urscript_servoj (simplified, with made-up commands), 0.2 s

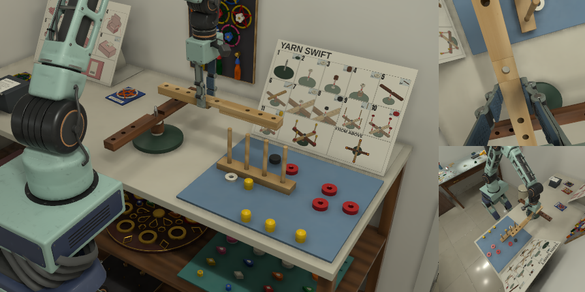R joints -8 33 -15 93 9 55 -97, 559 -28 943, 1 0 -100, -100 6 -1, 35. Torso joints 337. Base. Camera -554 -721 1610, 73 43 -54, 50 -86 0
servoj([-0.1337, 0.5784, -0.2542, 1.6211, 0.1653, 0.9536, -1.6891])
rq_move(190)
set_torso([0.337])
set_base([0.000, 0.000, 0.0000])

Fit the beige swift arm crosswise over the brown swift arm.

servoj([-0.2278, 0.5284, -0.2436, 1.6597, 0.1450, 0.9660, -1.5816])
rq_move(206)
